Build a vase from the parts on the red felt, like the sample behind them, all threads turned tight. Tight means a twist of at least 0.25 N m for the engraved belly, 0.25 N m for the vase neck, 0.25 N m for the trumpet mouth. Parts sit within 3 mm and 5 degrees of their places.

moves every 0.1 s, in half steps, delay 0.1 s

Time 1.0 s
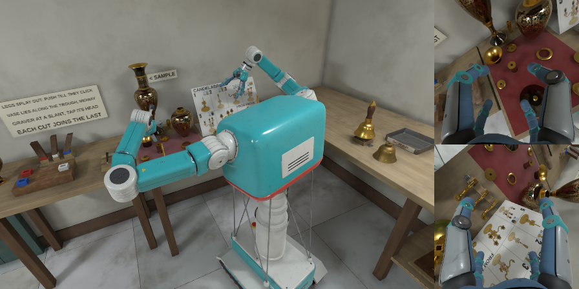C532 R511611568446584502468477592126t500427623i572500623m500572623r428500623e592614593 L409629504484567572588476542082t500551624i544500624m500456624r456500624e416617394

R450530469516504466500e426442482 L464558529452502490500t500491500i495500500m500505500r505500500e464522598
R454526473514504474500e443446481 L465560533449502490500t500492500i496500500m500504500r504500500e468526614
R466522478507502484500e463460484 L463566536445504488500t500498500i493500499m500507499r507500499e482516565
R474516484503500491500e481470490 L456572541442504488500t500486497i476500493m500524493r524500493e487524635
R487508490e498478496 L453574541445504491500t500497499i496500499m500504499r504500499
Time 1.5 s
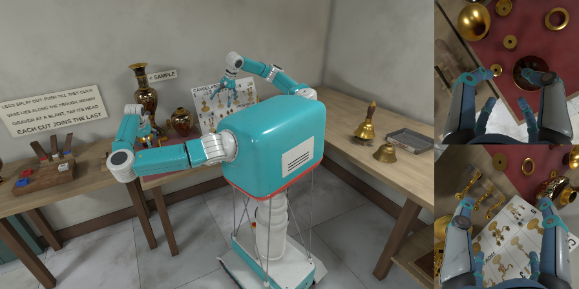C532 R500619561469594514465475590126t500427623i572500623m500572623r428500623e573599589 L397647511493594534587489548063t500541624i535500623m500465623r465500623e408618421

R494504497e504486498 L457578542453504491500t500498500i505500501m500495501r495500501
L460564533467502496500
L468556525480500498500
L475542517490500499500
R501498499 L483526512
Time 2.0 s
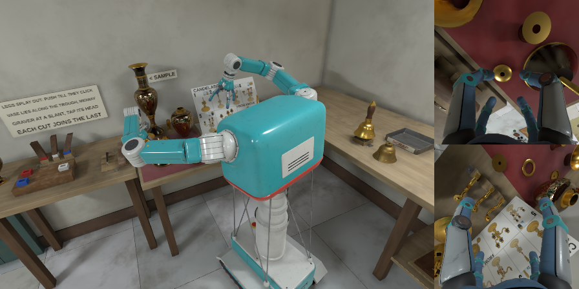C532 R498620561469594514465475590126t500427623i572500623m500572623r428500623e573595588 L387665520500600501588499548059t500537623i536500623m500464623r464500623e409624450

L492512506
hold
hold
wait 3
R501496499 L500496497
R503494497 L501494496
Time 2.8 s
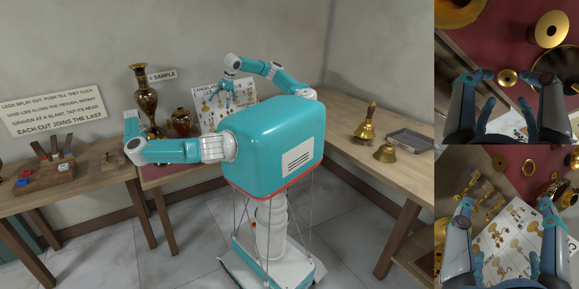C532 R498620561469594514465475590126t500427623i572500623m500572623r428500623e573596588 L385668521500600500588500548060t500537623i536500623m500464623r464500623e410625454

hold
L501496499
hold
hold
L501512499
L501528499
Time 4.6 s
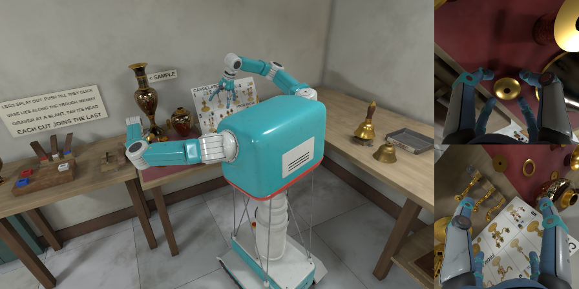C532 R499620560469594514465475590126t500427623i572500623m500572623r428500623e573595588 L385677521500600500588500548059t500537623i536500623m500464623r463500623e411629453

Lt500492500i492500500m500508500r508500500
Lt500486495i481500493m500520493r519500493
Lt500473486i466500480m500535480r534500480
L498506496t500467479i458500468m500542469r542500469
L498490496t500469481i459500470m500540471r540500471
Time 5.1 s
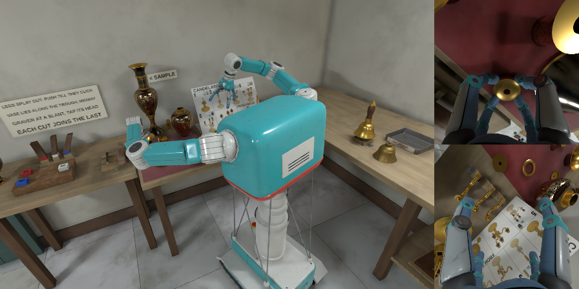C532 R499620560469594514465475590126t500427623i572500623m500572623r428500623e573595588 L386677521500600501588500548037t500526622i525500622m500475622r474500622e411630453

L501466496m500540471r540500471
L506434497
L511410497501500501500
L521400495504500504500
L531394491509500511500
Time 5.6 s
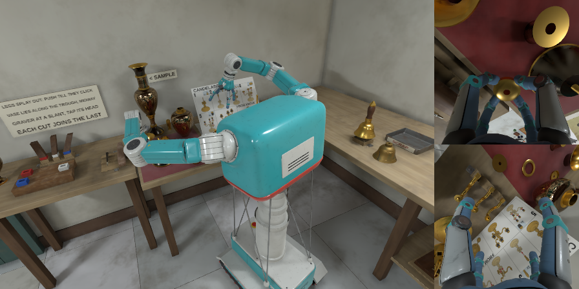C532 R498620561469594514465475590126t500427623i572500623m500572623r428500623e573595588 L387666521500600500588500548036t500525622i525500622m500475622r475500621e410624453

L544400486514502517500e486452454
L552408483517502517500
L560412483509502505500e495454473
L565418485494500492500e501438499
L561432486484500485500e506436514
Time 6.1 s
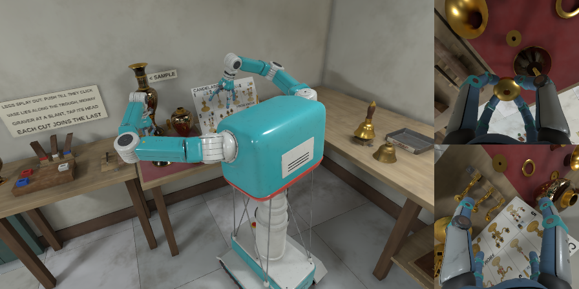C532 R498620560469594514465475590126t500427623i572500623m500572623r428500623e573595588 L398641517489599511588505547036t500525622i525500622m500475622r475500621e407612443

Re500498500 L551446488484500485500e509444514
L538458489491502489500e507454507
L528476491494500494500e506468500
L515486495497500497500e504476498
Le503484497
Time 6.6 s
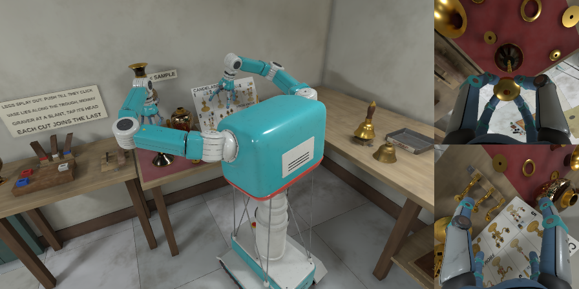C532 R499620560469594514465475590126t500427623i572500623m500572623r428500623e572596588 L411628514499600500588501547036t500525622i525500622m500475622r475500621e409598445

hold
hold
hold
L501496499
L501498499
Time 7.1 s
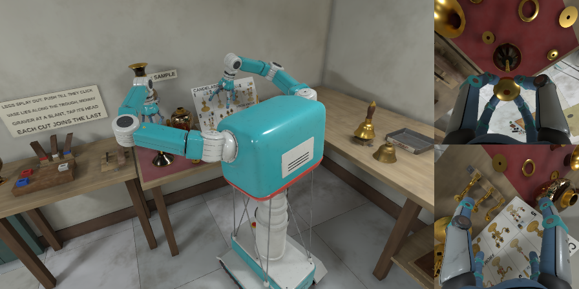C532 R498620561469594514465475590126t500427623i572500623m500572623r428500623e572596588 L412628514500600500588500547036t500525622i525500622m500475622r475500621e409596445

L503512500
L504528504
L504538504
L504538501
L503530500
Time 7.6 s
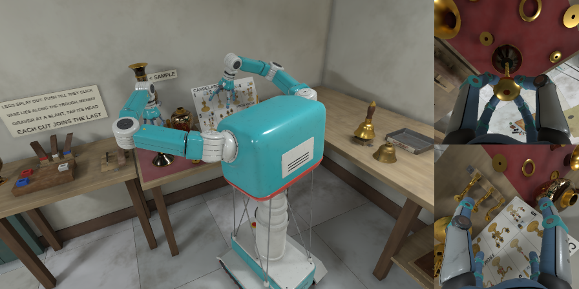C532 R498620561469594514465475590126t500427623i572500623m500572623r428500623e572596588 L412634515500600500588500547036t500525622i525500622m500475622r475500621e409598445

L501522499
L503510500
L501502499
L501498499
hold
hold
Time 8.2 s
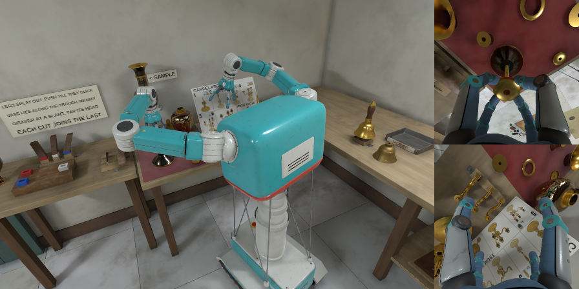C532 R498620561469594514465475590126t500427623i572500623m500572623r428500623e572596588 L412639515500600500588500547036t500525622i525500622m500475622r475500621e408601444

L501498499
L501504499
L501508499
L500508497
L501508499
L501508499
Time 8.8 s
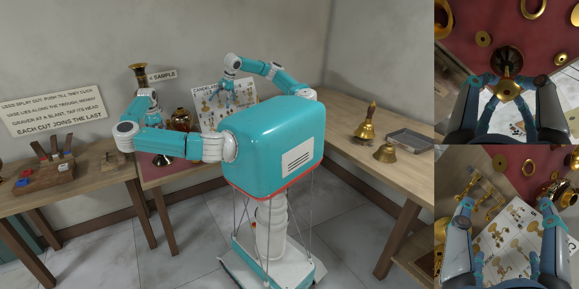C532 R498620561469594514465475590126t500427623i572500623m500572623r428500623e572596588 L412641515500600500588500547036t500525622i525500622m500475622r475500621e408602444

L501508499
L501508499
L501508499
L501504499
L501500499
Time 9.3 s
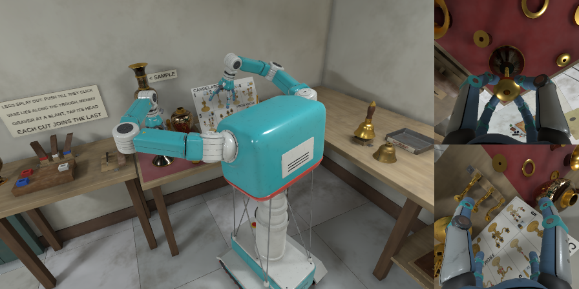C532 R498620561469594514465475590126t500427623i572500623m500572623r428500623e572596588 L412644515500600500588500547036t500525622i525500622m500475622r475500621e408603444

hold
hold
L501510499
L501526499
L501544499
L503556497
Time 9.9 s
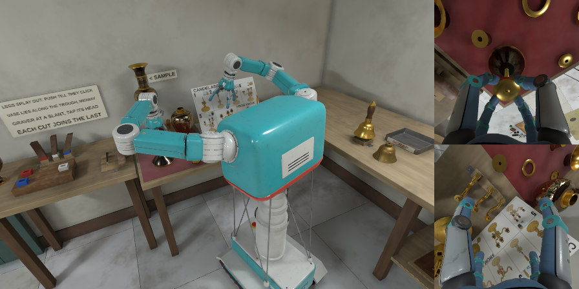C532 R498620561469594514465475590126t500427623i572500623m500572623r428500623e572596588 L412647515500600500588500547036t500525622i525500622m500475622r475500621e408605443

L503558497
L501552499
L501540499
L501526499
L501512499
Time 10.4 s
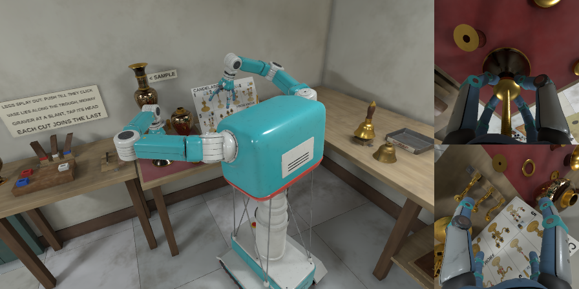C532 R498620561469594514465475590126t500427623i572500623m500572623r428500623e572596588 L412662515500600500588500547036t500525622i525500622m500475622r475500621e407611443

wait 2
L501496499t500484493i477500489m500523489r523500489
Lt500501500i499500500m500501500r501500500
L501494499t500501500i501500500m500499500r499500500
L501494499t500502500i502500500m500498500r498500500
L501492499t500503500i502500500m500497500r497500500
L501488499t500506500i506500500m500494500r495500500
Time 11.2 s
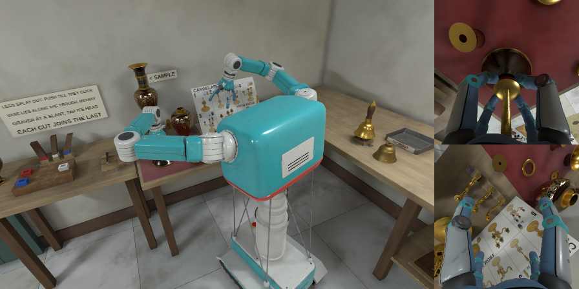C532 R498620561469594514465475590126t500427623i572500623m500572623r428500623e572596588 L412663515500600500588500547041t500528622i527500622m500473622r472500622e407612443

L501482499i507500500m500494500r494500500
L501478499t500504501r495500501
L500470500i503500501m500497501
L500458500
L500438500
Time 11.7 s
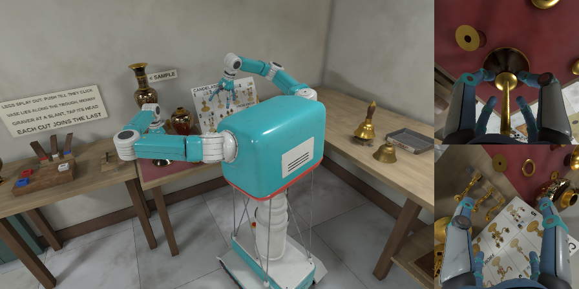C532 R498620561469594514465475590126t500427623i572500623m500572623r428500623e572596588 L413659515500600500588500547054t500534623i534500623m500467623r466500623e407610443

L497418503
L496408510507494504500
L495408520514486511500
L487424540526476519500e506466506
L479450560536468523500e504480507
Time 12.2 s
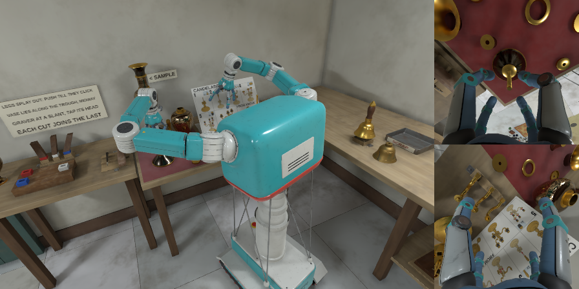C532 R498620561469594514465475590126t500427623i572500623m500572623r428500623e572596588 L411639517496600505586501551055t500534623i535500623m500465623r466500623e408601444

L475498570533464515500e503504525
L473542568518464501500
L477570556497464486500
L484584540478464474500
L492582523473470474500
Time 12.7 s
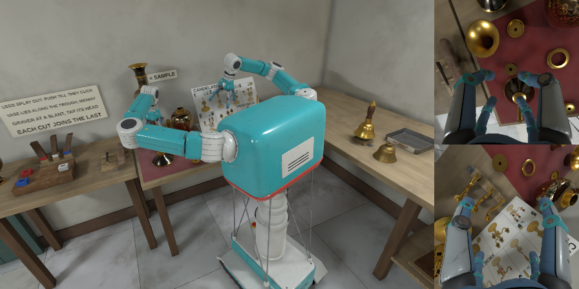C532 R498620561469594514465475590126t500427623i572500623m500572623r428500623e572596588 L405641535485597519565495576055t500534623i535500623m500465623r466500623e410603453

L496570510476478479500
L499550501486486486500
L501532499494492494500
L501514499
L501504499
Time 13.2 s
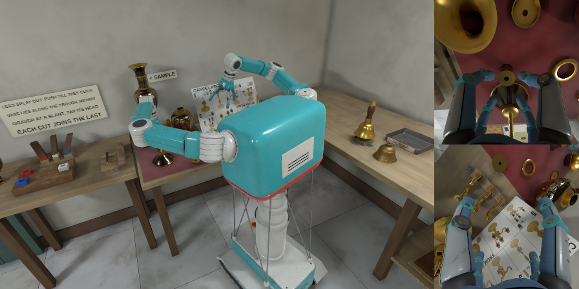C532 R498620561469594514465475590126t500427623i572500623m500572623r428500623e572596588 L403658538500600500549500587055t500534623i535500623m500465623r466500623e414611466

L501498499500500500500
hold
hold
hold
L501510499
L500526497
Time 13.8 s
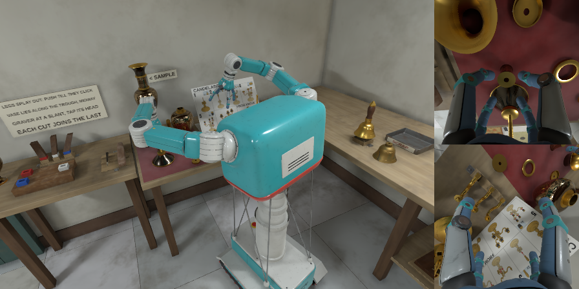C532 R498620561469594514465475590126t500427623i572500623m500572623r428500623e572596588 L404659538500600500549500587055t500534623i535500623m500465623r466500623e414611466

L501540496
L501540496
L503534497
L501520499
L501508499
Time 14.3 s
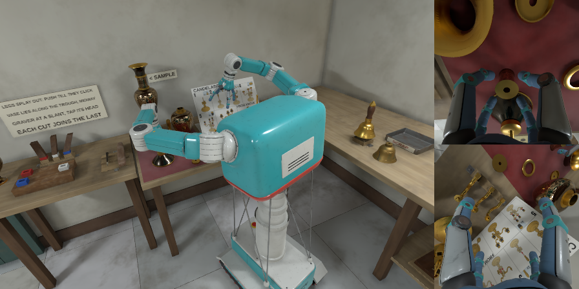C532 R498620561469594514465475590126t500427623i572500623m500572623r428500623e572596588 L404669537500600500549500587055t500534623i535500623m500465623r466500623e414616466

L499500499
hold
hold
Lt500496500i495500500m500505500r504500500
Lt500488500i488500500m500512500r512500500
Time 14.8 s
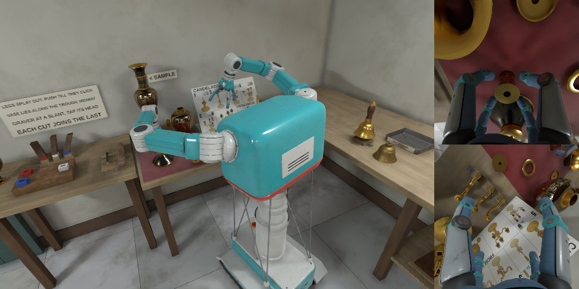C532 R498620561469594514465475590126t500427623i572500623m500572623r428500623e572596588 L403670538500600500549500587055t500534623i535500623m500466623r466500623e414617466

Lt500488500i488500500m500512500r512500500
Lt500488500i487500500m500513500r512500500
Lt500496498i494500498m500507498r506500498
L501498499t500487493i481500490m500519490r518500490
Lt500478486i468500478m500532478r531500479
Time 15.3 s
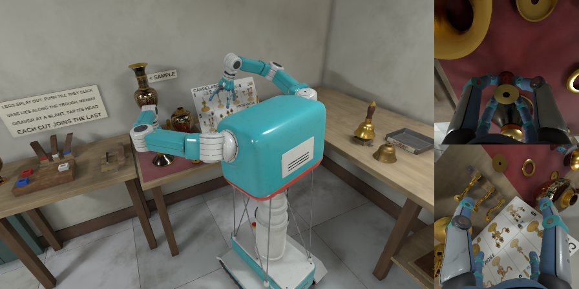C532 R498620561469594514465475590126t500427623i572500623m500572623r428500623e572596588 L403670538500600500549500587031t500522623i523500624m500477624r478500623e414617466

Lt500473482i463500472m500537472r536500473
L501492499t500474483i464500473r534500475
L501478499t500479488i470500481m500530481r528500482
L501458499501500501500r528500483
L501434496506500506500
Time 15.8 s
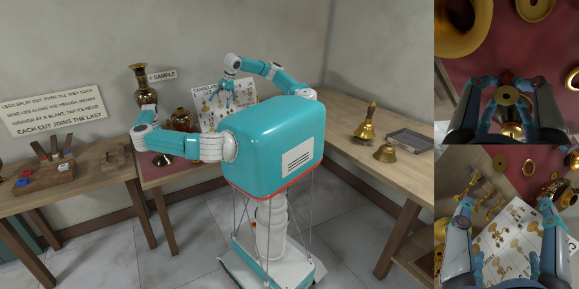C532 R498620561469594514465475590126t500427623i572500623m500572623r428500623e572596588 L403668538500600500549500587028t500520622i521500622m500479622r480500621e414616466

L504416493513500510500t500478487i469500479m500532479r530500481
L508414486520500514500t500475484i465500475m500535474r534500476
L509416479524498518500t500473482i462500471m500538470r537500472
L512412467519498515500t500472480i461500468m500539467r538500470
L517410456
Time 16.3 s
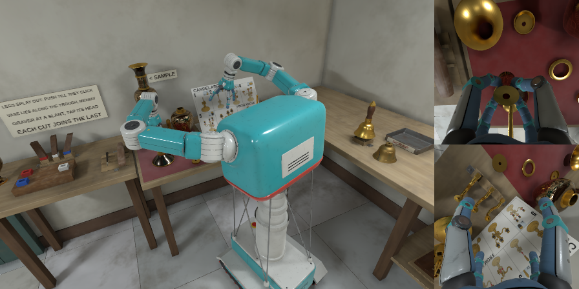C532 R498620561469594514465475590126t500427623i572500623m500572623r428500623e572596588 L405647534488598516549492587027t500520621i521500622m500479622r480500621e410607456

L523422447493500496500m500539468
L524438440481500485500
L523454442477498481500
L520468447478498482500
L518488461486500489500
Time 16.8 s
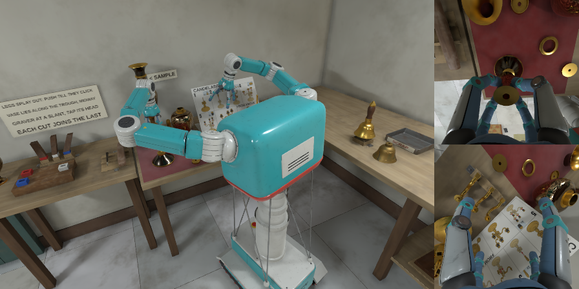C532 R498620561469594514465475590126t500427623i572500623m500572623r428500623e572596588 L411630519496600505547498588027t500520621i521500621m500479622r480500621e409598448

L511502474
L504506487499500499500
L501502496
hold
hold
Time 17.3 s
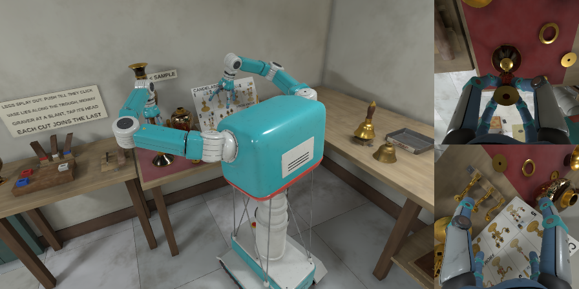C532 R498620561469594514465475590126t500427623i572500623m500572623r428500623e572596588 L412631515500600500548500588027t500520621i521500621m500479622r480500621e409598445

L501498499
L501502499
L503506500
L501508501
L501508501
L501508499
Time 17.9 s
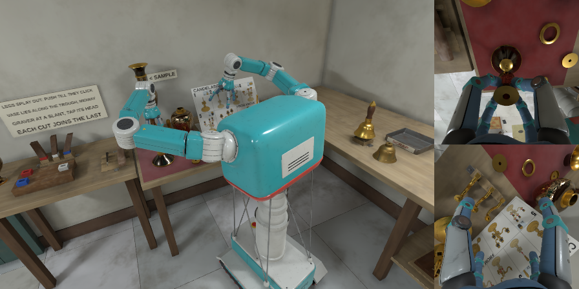C532 R498620561469594514465475590126t500427623i572500623m500572623r428500623e572596588 L412633515500600500548500588027t500520621i521500621m500479622r480500621e409599445

L503508497
L501508499
L501508499
L501508499
L501508499
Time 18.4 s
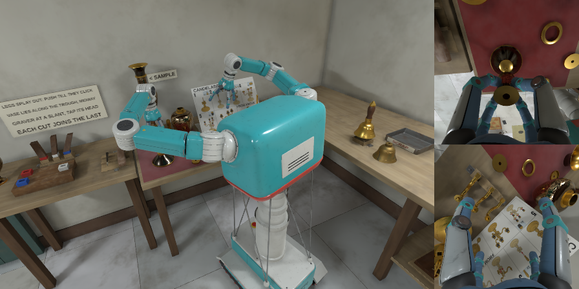C532 R498620561469594514465475590126t500427623i572500623m500572623r428500623e572596588 L413636515500600500548500588027t500520621i521500621m500479622r480500621e409600445

L500506500
hold
hold
L501510499
L501526499
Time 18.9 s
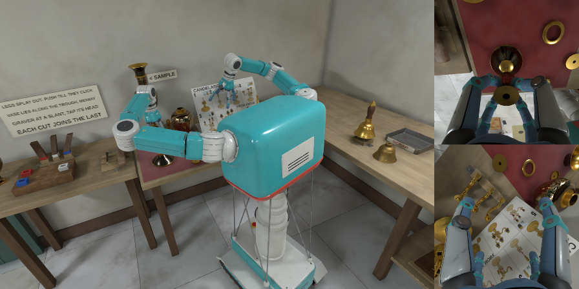C532 R498620561469594514465475590126t500427623i572500623m500572623r428500623e572596588 L412638515500600500548500588027t500520621i521500621m500479622r480500621e409601445

L501544499
L501556499
L501558499
L501552499
L503538497
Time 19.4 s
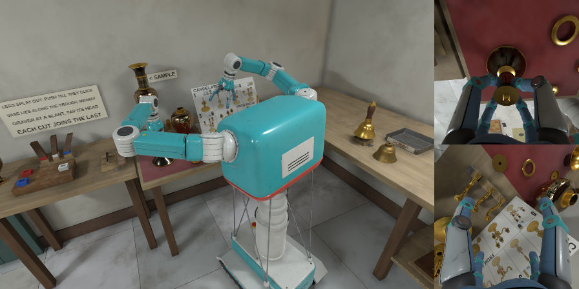C532 R498620561469594514465475590126t500427623i572500623m500572623r428500623e572596588 L412652515500600500548500588027t500520621i521500621m500479622r480500621e408606443

L501524499t500476485i465500475m500535474r533500477
L501510499
Lt500475484i464500473m500537472r535500475
Lt500472481i461500468m500539467r538500471
hold
Lt500478487i468500478m500532478r531500480
Lt500492497i488500495m500513495r512500495
L501496499t500501500i501500500m500499500r499500500
L501494499t500502500i502500500m500498500r498500500
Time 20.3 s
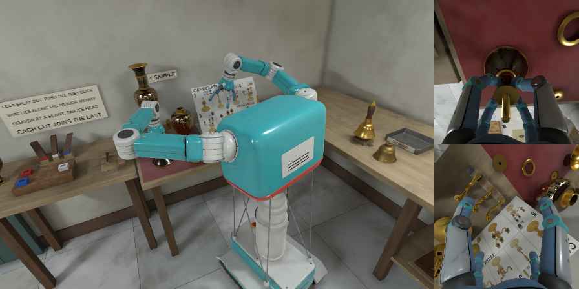C532 R498620561469594514465475590126t500427623i572500623m500572623r428500623e572596588 L413656515500600500547500588028t500520621i521500622m500479622r480500621e407609443

Lt500503500i502500500m500497500r497500500
L500492497t500503500i503500500m500497500r497500500
L500486497t500512501i513500501m500487501r487500501
L501482499
L500478500t500509501r490500501
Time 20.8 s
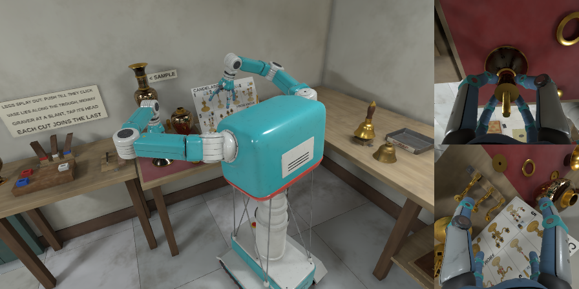C532 R498620561469594514465475590126t500427623i572500623m500572623r428500623e572596588 L412655515500600500548500588046t500530622i530500623m500470623r471500622e407608443

L500470500t500504500
L503458500t500502500
Re500500500 L516440501e504468507
L531428505503500503500t500501500r499500500
L558440509516500512500
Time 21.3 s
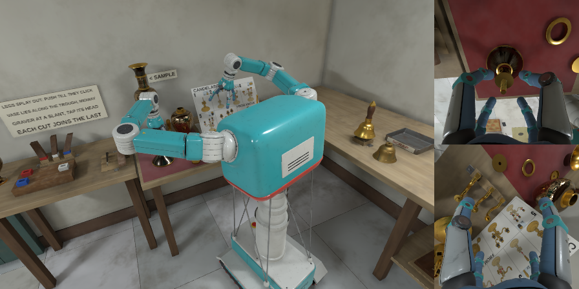C532 R498620561469594514465475590126t500427623i572500623m500572623r428500623e572596588 L414644515500600501547500588059t500536623i536500623m500464623r464500623e408604444

L585464512529500519500
L598492514536500518500
L599516512536500515500
L595536514521500504500
L588548515501500493500
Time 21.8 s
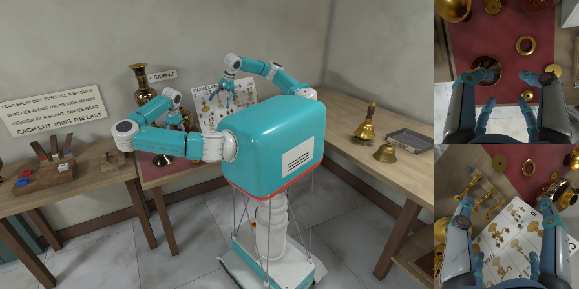C532 R498620560469594514465475590126t500427623i572500623m500572623r428500623e572596588 L437641519485595526549484586059t500537623i536500623m500464623r464500623e408600443

L574564515480500483500
L560574513466500481500
L537574508466500484500
L521568504473500488500
L508552500484500493500
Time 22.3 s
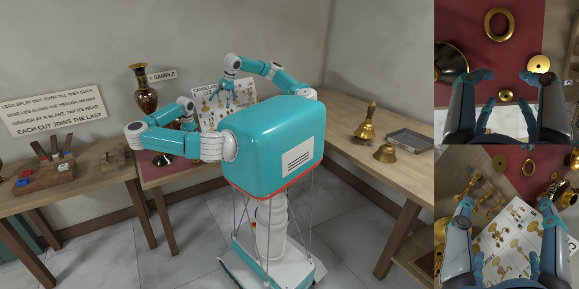C532 R498620561469594514465475590126t500427623i572500623m500572623r428500623e572596588 L453659522498600505547496588059t500537623i536500623m500464623r464500623e412610460

L504532498
L501514499
L501506499500500500500
hold
hold
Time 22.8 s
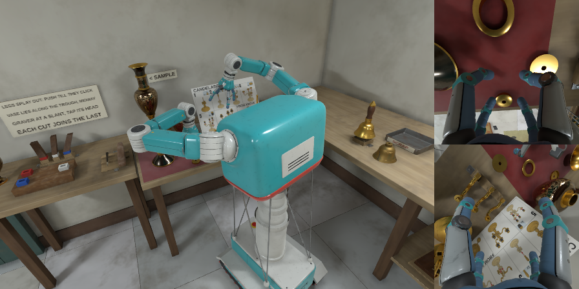C532 R498620561469594514465475590126t500427623i572500623m500572623r428500623e572596588 L453666522500600500547500588059t500537623i536500623m500464623r464500623e413615462

hold
L501478499503500503500
L501456499507500504500
L503436500517500505500
L506422503526500508500e492456479
L509406505526500508500e497444483
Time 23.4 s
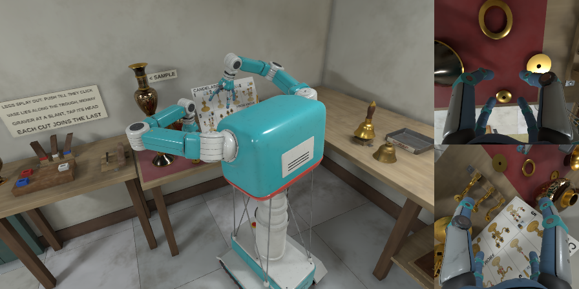C532 R498620561469594514465475590126t500427623i572500623m500572623r428500623e572596588 L454659523498600506547495588059t500537623i536500623m500464623r464500623e412611461

L510398507523500508500e501446490
L510408507523500508500
L509432505523500505500
L506466506516500504500
L504494504509500503500
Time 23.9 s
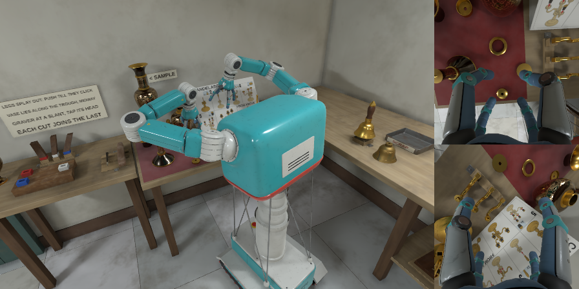C532 R499620561469594514465475590126t500427623i572500623m500572623r428500623e573596588 L456636525491595529548479585059t500537623i536500623m500464623r464500623e412599458

L504506501
hold
hold
L501498499
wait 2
R501494499 L501496499
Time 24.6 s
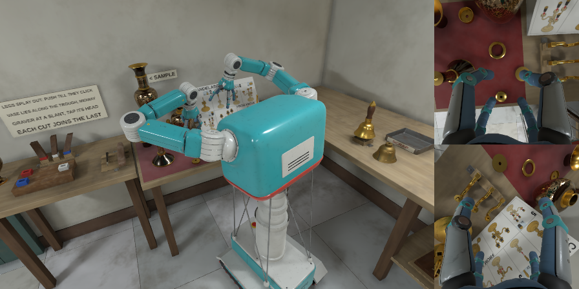C532 R498620561469594514465475590126t500427623i572500623m500572623r428500623e573596588 L456636526490594532548476584059t500537623i536500623m500464623r464500623e412599458

R501488499 L501490499
R501480499501500501500e501488499 L501480499e500492500
R503472497e503478497 L500470497e501482499
R501464496e501472496 L501462499e501472499
R501458499e500468494 L501458499e501468499
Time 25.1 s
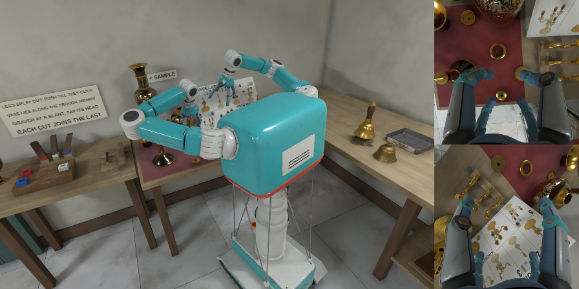C532 R499615560469594515465474590126t500427623i572500623m500572623r428500623e573593587 L456631526490594532548476584059t500537623i536500623m500464623r464500623e412597458

R501450499e500462494 L501450499e504464498
R501456499e500466494 L503456497e501468499
R500460497e500468497 L501460499e503470497
R500458497e501464496 L501458499e500466497
R501456499e503462497 L501458499e503462497
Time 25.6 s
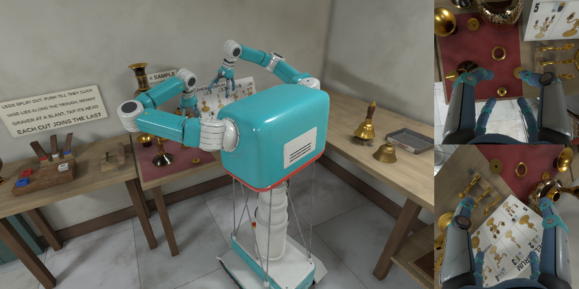C532 R498604560469594515465474590126t500427623i572500623m500572623r428500623e573583586 L456620526490594532548476584059t500537623i536500623m500464623r464500623e413588457

R501458499e503462497 L501458499e503462497
R501460499e503464497 L501460499e501462499
R501456499e503460497 L501454499e503460497
R501458499e503464497 L501458499e500464497
R501460499e501466499 L501462499e501468499
